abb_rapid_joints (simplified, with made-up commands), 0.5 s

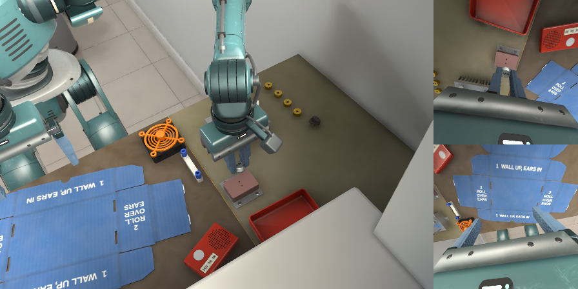R joints 102 12 -84 92 -78 98 -99, 417 13 987, 0 0 -100, 0 -100 0, 110. L joints 93 55 -95 88 92 -87 33, 508 330 873, 1 0 -100, 1 -100 0, 18. Torso joints 310. Base. Camera 872 148 1459, -57 23 -79, 49 87 -10
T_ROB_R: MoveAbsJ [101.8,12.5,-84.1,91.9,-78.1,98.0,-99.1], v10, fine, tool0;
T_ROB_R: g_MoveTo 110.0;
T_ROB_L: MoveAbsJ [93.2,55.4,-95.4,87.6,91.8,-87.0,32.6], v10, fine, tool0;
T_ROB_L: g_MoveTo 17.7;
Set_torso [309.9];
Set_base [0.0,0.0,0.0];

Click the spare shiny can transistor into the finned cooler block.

T_ROB_L: MoveAbsJ [98.8,68.4,-91.5,104.1,94.7,-95.5,36.4], v200, fine, tool0;
T_ROB_L: g_MoveTo 8.2;
Set_base [0.0,0.1,0.0];
